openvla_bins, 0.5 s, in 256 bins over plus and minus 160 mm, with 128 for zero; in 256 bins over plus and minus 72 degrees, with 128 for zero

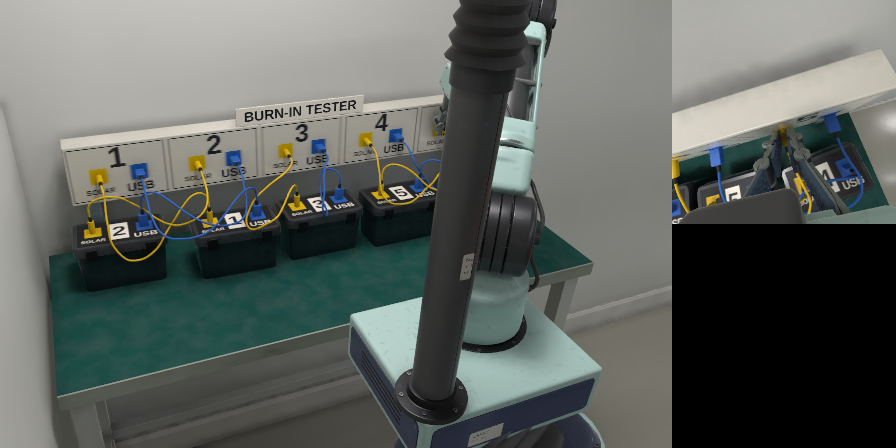R 262 -239 1526, -19 56 81, 93 -16 33, 10. Camera 795, 4 -85 -52

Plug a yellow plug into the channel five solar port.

129 125 124 128 128 128 44
